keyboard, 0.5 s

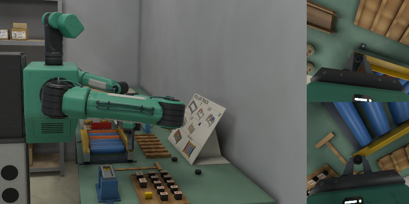R -86 518 1643, 0 100 0, 19 0 98, 25. L -168 519 2006, 1 100 0, 37 0 -93, 25. Base. Camera 600, 1 19 98, 100 -3 0

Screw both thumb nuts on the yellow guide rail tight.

R> e54 x25 L> e52 x25
